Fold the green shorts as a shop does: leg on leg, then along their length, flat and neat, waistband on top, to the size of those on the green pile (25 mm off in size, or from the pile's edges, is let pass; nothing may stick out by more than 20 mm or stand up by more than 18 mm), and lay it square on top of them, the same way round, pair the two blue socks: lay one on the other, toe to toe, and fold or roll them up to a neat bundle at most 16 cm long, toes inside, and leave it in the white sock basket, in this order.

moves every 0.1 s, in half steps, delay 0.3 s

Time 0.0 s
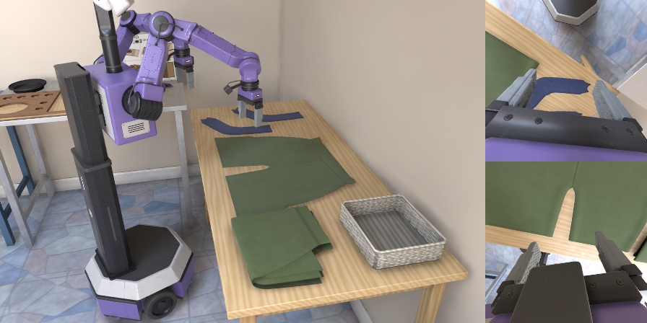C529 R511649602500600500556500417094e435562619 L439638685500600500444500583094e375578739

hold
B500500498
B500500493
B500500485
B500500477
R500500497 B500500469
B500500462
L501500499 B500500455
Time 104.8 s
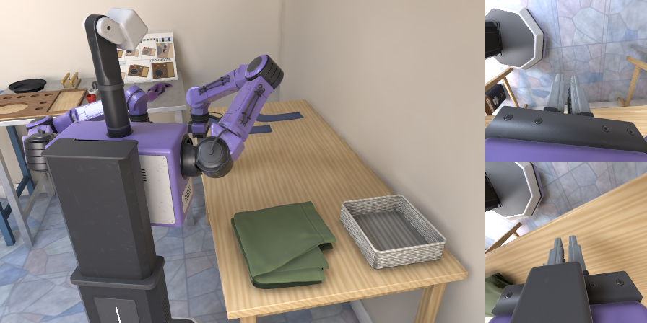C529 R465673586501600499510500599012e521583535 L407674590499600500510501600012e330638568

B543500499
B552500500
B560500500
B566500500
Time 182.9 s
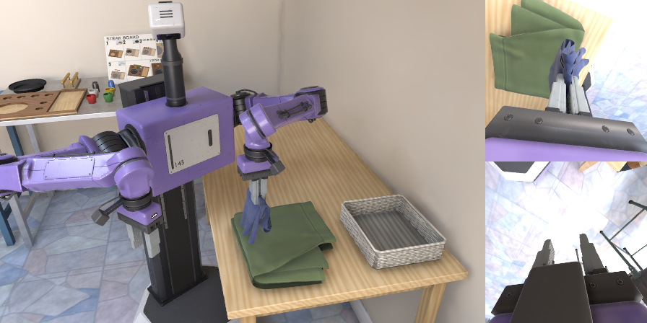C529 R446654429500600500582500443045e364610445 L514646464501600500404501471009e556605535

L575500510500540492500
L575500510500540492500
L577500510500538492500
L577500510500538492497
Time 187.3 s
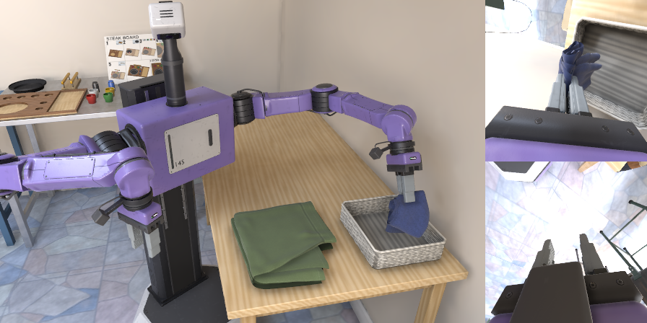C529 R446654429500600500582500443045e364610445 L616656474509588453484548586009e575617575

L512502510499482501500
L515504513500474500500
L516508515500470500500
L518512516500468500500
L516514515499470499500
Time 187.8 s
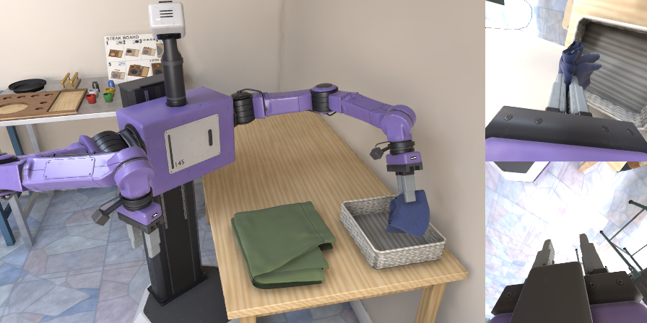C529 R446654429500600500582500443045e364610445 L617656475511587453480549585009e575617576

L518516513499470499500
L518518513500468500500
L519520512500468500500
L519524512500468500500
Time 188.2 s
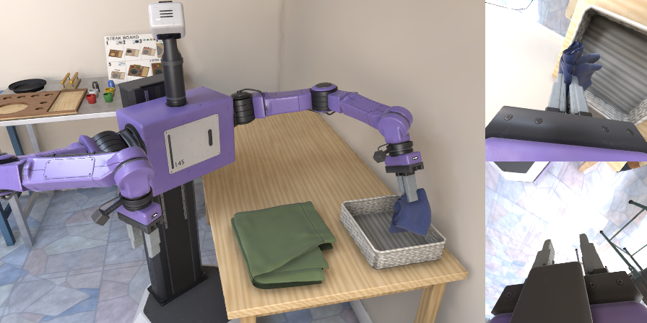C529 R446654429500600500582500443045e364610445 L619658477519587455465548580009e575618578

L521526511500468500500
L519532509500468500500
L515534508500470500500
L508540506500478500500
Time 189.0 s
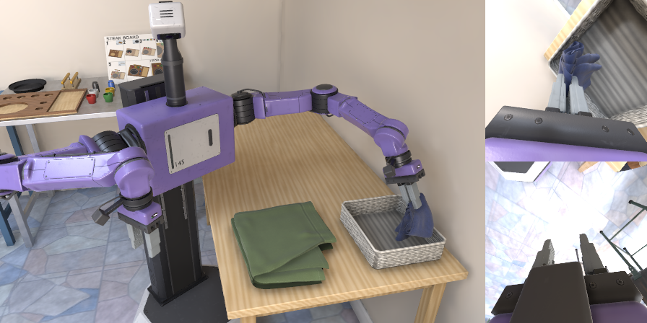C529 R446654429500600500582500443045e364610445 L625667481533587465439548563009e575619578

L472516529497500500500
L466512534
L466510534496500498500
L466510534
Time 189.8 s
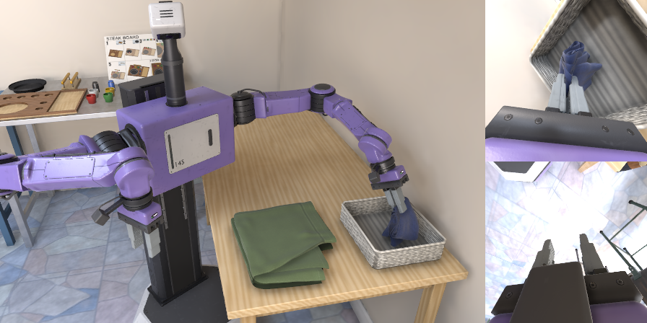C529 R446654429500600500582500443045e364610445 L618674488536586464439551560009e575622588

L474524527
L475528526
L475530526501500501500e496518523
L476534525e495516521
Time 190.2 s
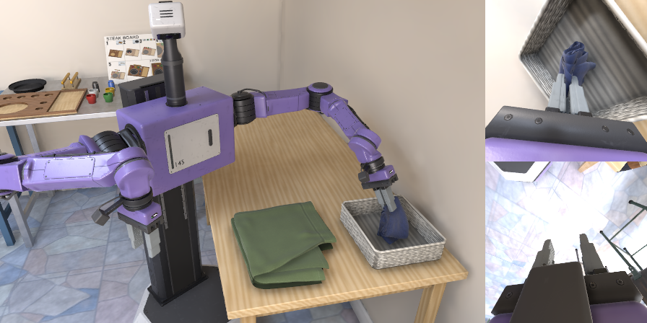C529 R446654429500600500582500443045e364610445 L613677493536586464439551560009e574623595

L478534523503500503500
L479534522503498503500
L479536522504498504500
L479538519504500504500
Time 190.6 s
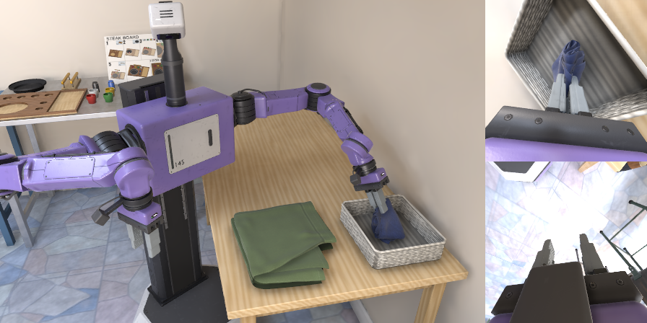C529 R446654429500600500582500443045e364610445 L609682498536586464439551561009e573625599

L482536516504500504500
L485534514504500504500
L491526511
L496518507
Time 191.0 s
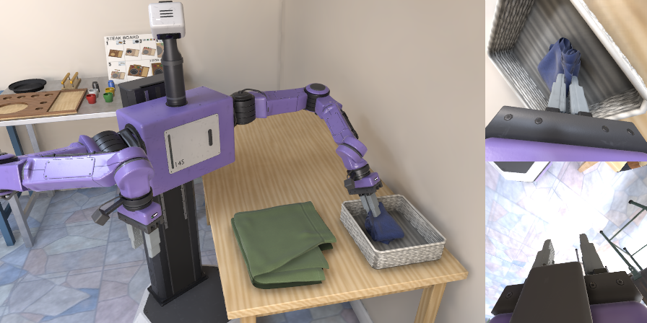C529 R446654429500600500582500443045e364610445 L605688501534588466438548561009e572626601

L499508501501500501500
L500502500
hold
hold
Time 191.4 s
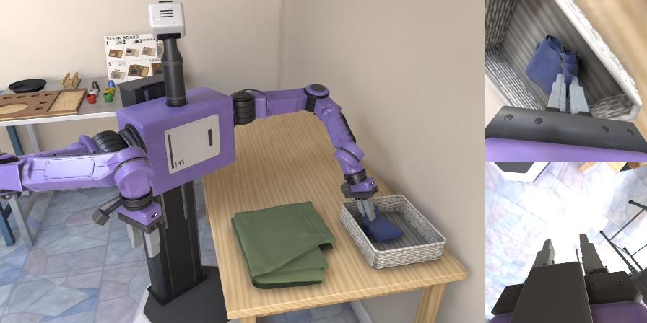C529 R446654429500600500582500443045e364610445 L603693503533589467437546562009e572627602

L500498500500500500521
L500496500
hold
L499494501
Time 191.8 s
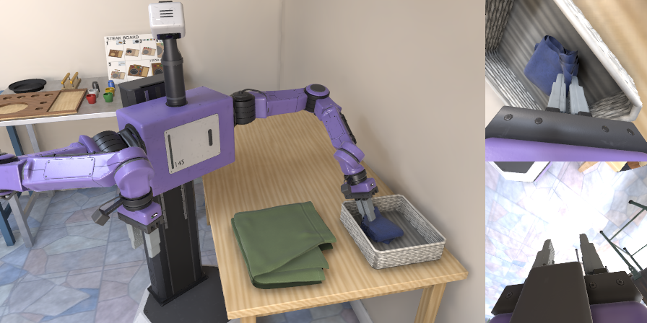C529 R446654429500600500582500443045e364610445 L603693503532589468437545563009e572627602

L496488504
L491478508
L485462514
L481450518
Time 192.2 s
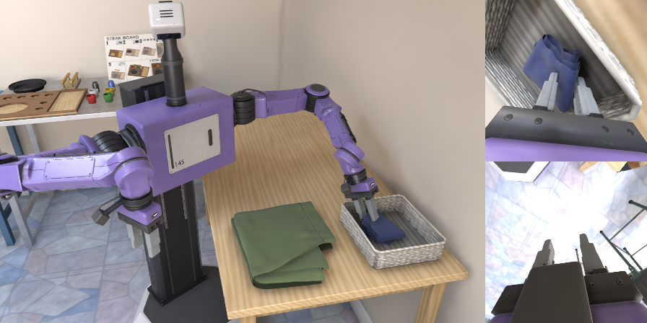C529 R446654429500600500582500443045e364610445 L603693503532589468437545563030e572627602

L482440519503500503500
L487438521507500507500
L492436518514498512500
L495436513516498515500
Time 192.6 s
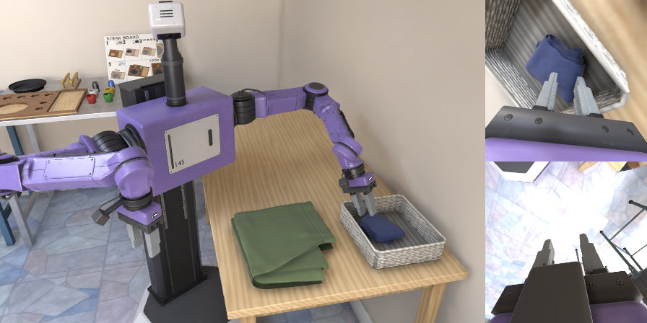C529 R446654429500600500582500443045e364610445 L601688505532589468437546563030e571626604

L500438506521498519500
L506438503523500522500
L513440499526500525500
L519440496526500525500
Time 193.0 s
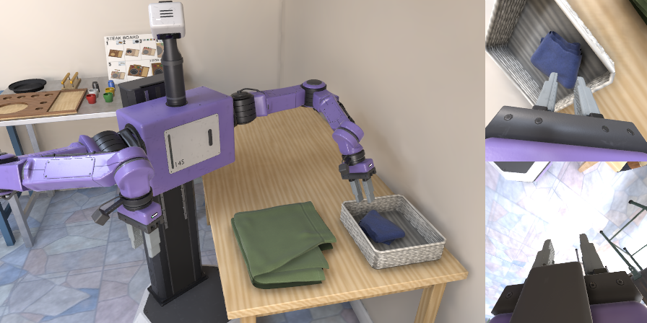C529 R446654430500600500582500443045e364610445 L599677508528592473434539565030e571623605

L520450495523500522500
L519460494516500518500
L513476496511500512500
Le502498482
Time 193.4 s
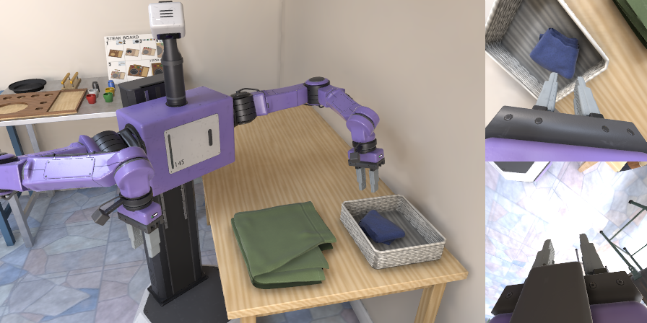C529 R446654429500600500582500443045e364610445 L601667508514598486430520568030e573618597

hold
L500500500
hold
hold
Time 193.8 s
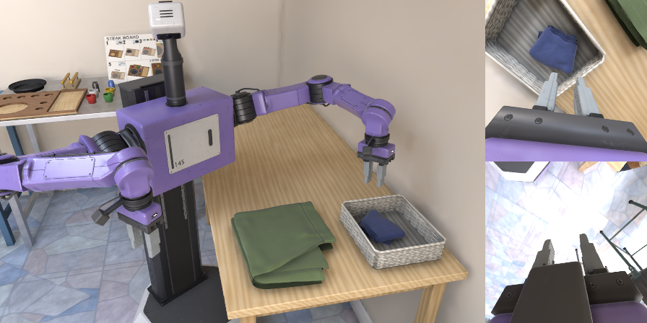C529 R446654429500600500582500443045e364610445 L603662507506600494429509570030e574614590

R500500500500500500540 L484490506503500500540
R500500500500500500540 L465476516504498502540
R500500500500500500540 L438458527507498504540
R499500501500500500516 L419448537508496509524
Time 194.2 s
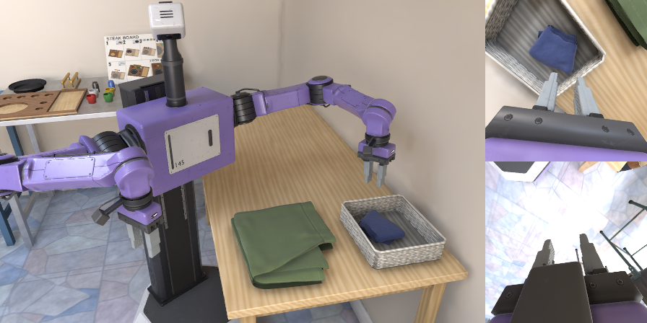C529 R446654429500600500582500443045e364610445 L603662507506600494429508570031e574615590

L404448543508494509500
L399452547507490507500
L393458550504488504500
L392462551503486503500
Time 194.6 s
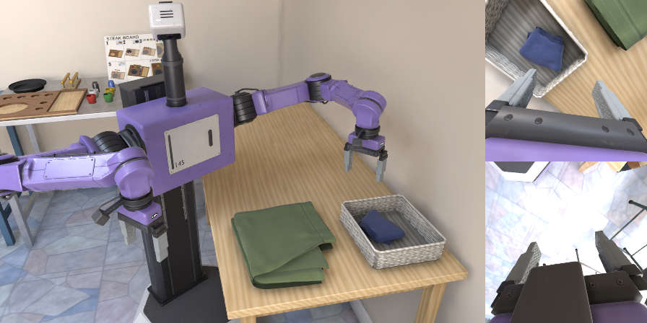C529 R446654429500600500582500443094e364610445 L593655512503600497428504569094e573613593

L391466553503484503500
L393472553501484501500
L406478546501486501500
L425486537501490501500
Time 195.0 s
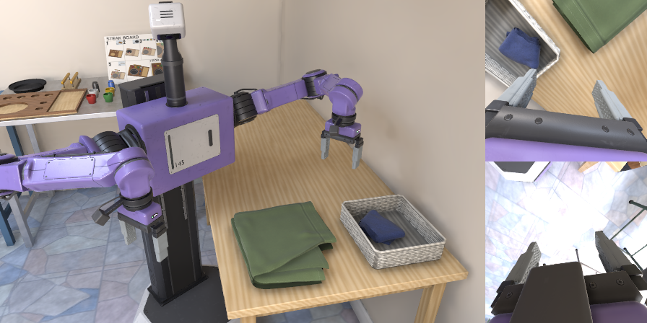C529 R446654430500600500582500443094e364610445 L576648519501600499423502564094e571612600

L454494524
hold
hold
hold
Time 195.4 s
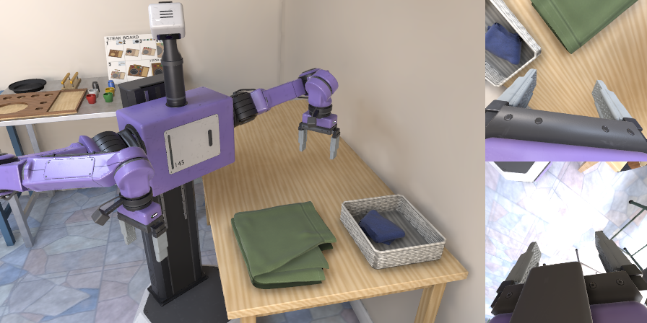C529 R446654430500600500582500443094e364610445 L561644526501600500418501558094e569613606

hold
hold
hold
hold
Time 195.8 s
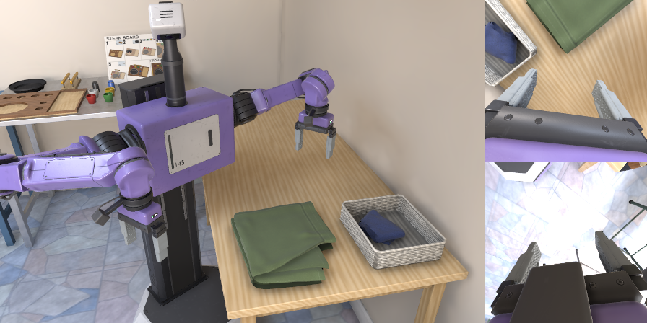C529 R446654430500600500582500443094e364610445 L559645527501600500418500557094e569613607

hold
hold
hold
hold
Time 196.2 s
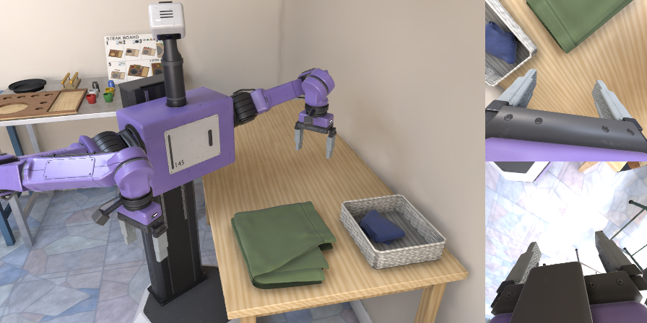C529 R446654430500600500582500443094e364610445 L559645527501600500418500557094e569613607

done
